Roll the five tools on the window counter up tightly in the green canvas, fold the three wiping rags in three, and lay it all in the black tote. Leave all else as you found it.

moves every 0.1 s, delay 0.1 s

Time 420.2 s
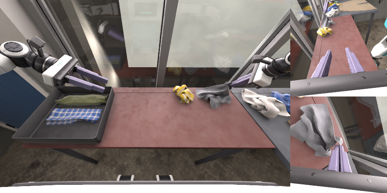C548 R631595354500589546552461576002e634534248 L460570324587550499499500400044e370537257 E500549

R493480493496497498500
hold
hold
hold
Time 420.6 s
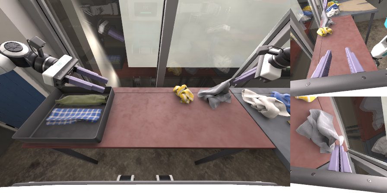C548 R628588352501591542549463579002e634531248 L460570324587550499499500400044e370537257 E500549

R499500500
hold
hold
hold
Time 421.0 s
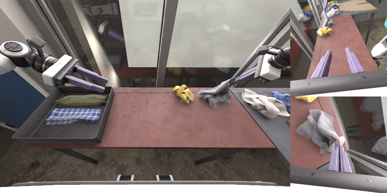C548 R628588352500591542549463579002e634531248 L460570324587550499499500400044e370537257 E500549

R497487493500498499500
R493473486500496498500
R491468482500496498500e503493487
R490469483500496498500e502495493 Le500497500
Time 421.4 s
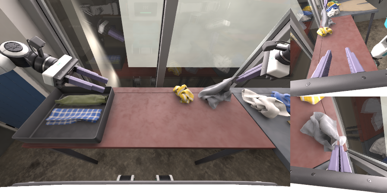C548 R626581348501590543545462581002e635531246 L460570324587550499499500400044e370537257 E500549

R489468483499495498500e501495493
R488469483499495498500e501494494
R487468483500496498500e501495494
R487468483499496498500
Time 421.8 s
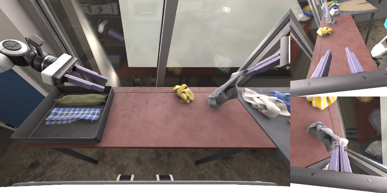C548 R621566340501590543538460583002e636528242 L460569324587550499499500400044e370536257 E500549

R486466483499495498500
R484464482499495498500
R483462481499495498500
R482461482499495498500
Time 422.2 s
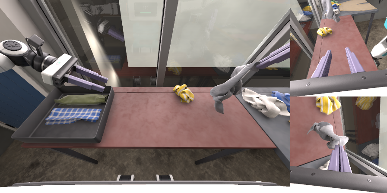C548 R614550332501591542531460586002e636525241 L460569324587550499499500400044e370535257 E500549

R480463483499494498500
R478465483499494498500
R477469485499495498500e494482506
R476475487499495498500
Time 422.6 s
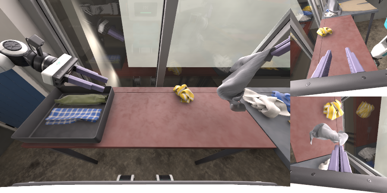C548 R605534325501591541523460589002e634519244 L460569324587550499499500400044e370535257 E500549

R473480488499495498500
R469484490498496499500
R465485491498497499500
R462486492498497499500 L500500500
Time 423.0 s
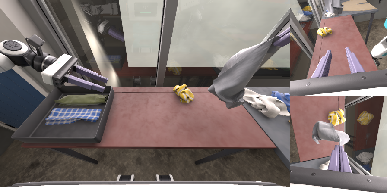C548 R593526320501592539516461591002e631512248 L460569324587550499499500400044e370535257 E500549

R459488492498496499500e484478514
R457489493498496499500e482472509
R457490494498496499500e481472508
R458492494498496499500e480473507
